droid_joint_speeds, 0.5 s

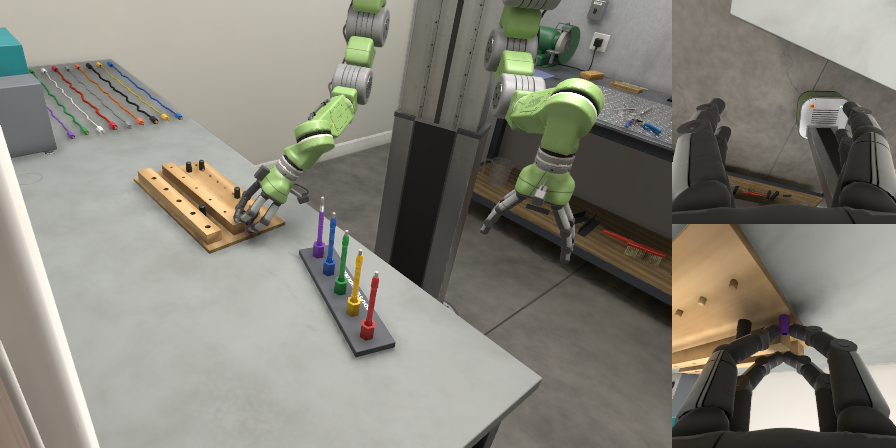R joints -14 -11 40 61 123 83 129, 570 -209 44, 45 -42 -79, 68 74 -1, 8, tips 18 -11 146, 18 13 146, -18 5 146, -18 -8 146. L joints 26 -16 73 55 122 145 -174, 452 376 178, 0 0 -100, 0 -100 0, 126, tips 18 74 147, 18 -74 147, -18 -74 147, -18 74 147. Torso joints 839. Base. Camera 1311 424 670, -74 -39 -54, -51 86 8

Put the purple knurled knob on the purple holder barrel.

[0.00, -0.04, 0.07, 0.01, -0.01, 0.04, -0.04, 1.00, 0.000, 0.000, 0.000, 0.000, 0.000, 0.000, 0.000, 0.000, 0.000, 0.000, 0.000, 0.000, 0.00, 0.02, -0.06, 0.04, 0.00, 0.00, 0.00, 0.00, 0.000, 0.000, 0.000, 0.000, 0.000, 0.000, 0.000, 0.000, 0.000, 0.000, 0.000, 0.000, 0.007, 0.000, 0.000, 0.000]
